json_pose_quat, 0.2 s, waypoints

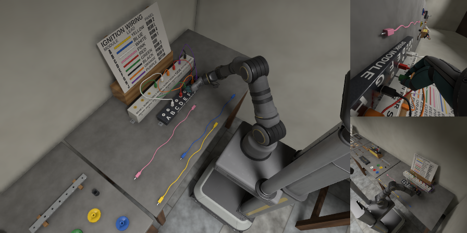R 537 -101 934, 79 4 -61, 0 100 7, 1, tips 14 30 104, 13 49 105, 6 38 53. Base. Camera 136 560 1873, 31 -43 -85, -81 -59 1
{"arm": {"position": [0.537, -0.101, 0.934], "rotation": [0.441, 0.015, 0.897, 0.030], "gripper": 0.001, "thumb": [0.014, 0.030, 0.104], "index": [0.013, 0.049, 0.105], "middle": [0.006, 0.038, 0.053]}, "base": [0.000, 0.000, 0.000]}

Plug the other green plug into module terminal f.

{"arm": {"position": [0.537, -0.100, 0.929], "rotation": [0.440, 0.015, 0.897, 0.031], "gripper": 0.000, "thumb": [0.016, 0.052, 0.094], "index": [0.017, 0.028, 0.095], "middle": [0.006, 0.038, 0.054]}}
